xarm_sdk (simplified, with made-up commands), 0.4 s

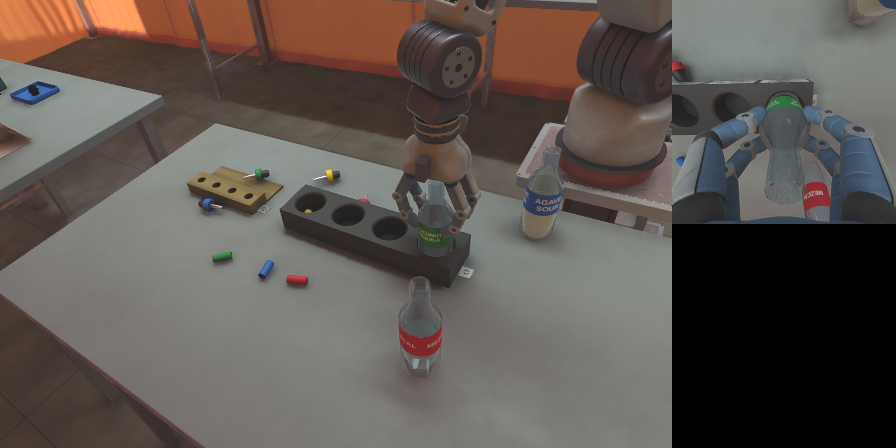R 621 -188 105, 0 0 -100, 0 100 0, 37, tips 19 -26 145, 18 27 146, -18 25 145, -18 -24 145. Base. Camera 1123 28 582, -58 -48 -66, -54 83 -13
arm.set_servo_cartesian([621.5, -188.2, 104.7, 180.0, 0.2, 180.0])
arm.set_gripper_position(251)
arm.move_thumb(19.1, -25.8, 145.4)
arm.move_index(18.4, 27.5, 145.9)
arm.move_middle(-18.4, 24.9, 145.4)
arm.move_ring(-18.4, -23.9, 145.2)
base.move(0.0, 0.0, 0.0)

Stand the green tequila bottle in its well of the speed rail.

arm.set_gripper_position(260)
arm.move_thumb(19.1, -26.9, 145.4)
arm.move_index(18.4, 28.8, 146.0)
arm.move_middle(-18.4, 26.2, 145.6)
arm.move_ring(-18.4, -25.4, 145.5)
